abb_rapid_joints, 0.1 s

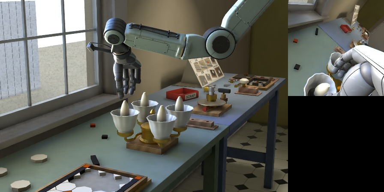R joints 5 32 71 -37 -113 99, 635 -166 1021, 0 1 -100, -43 -90 -1, 50, tips 19 21 148, 31 91 150, 8 91 150, -13 48 79. Torso joints 819. Base. Camera 712 1388 1377, -9 -97 -23, -100 10 0
MoveAbsJ [4.7,32.5,70.7,-37.2,-112.7,98.8], vmax, fine, tool0;
g_MoveTo 50.4;
Set_thumb [18.6,21.5,148.2];
Set_index [31.0,90.9,149.6];
Set_middle [8.1,91.1,149.9];
Set_ring [-13.4,48.5,78.8];
Set_torso [819.1];
Set_base [0.0,0.0,0.0];

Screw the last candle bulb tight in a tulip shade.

MoveAbsJ [4.3,29.3,79.7,-39.6,-112.5,88.3], vmax, fine, tool0;
g_MoveTo 49.9;
Set_thumb [19.5,21.7,148.2];
Set_index [31.0,91.4,149.5];
Set_middle [8.1,90.8,149.9];
Set_ring [-13.5,48.6,78.8];
Set_base [0.1,0.0,0.0];
